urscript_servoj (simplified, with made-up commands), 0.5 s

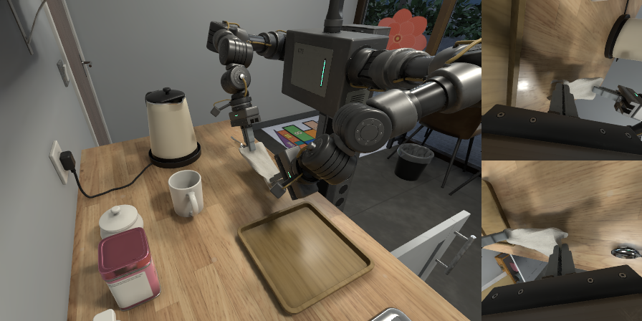R joints 102 -10 -97 77 -58 16 -2, 490 184 73, -4 42 -91, 8 -90 -42, 3. L joints -57 118 38 97 -31 46 143, 512 359 65, 5 -70 -71, 5 -71 70, 2. Torso joints 699. Camera 821 780 463, -37 -75 -54, -89 45 -1
right: servoj([1.7808, -0.1722, -1.6932, 1.3391, -1.0132, 0.2798, -0.0318])
right: rq_move(247)
left: servoj([-1.0001, 2.0678, 0.6692, 1.6928, -0.5422, 0.7966, 2.5016])
left: rq_move(251)
set_torso([0.699])

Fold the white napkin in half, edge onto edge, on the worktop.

right: servoj([1.8078, -0.2551, -1.7780, 1.1836, -1.0946, 0.3412, -0.0471])
right: rq_move(255)
left: servoj([-1.1223, 2.2373, 0.6904, 1.5440, -0.4859, 0.8284, 2.4869])
left: rq_move(254)
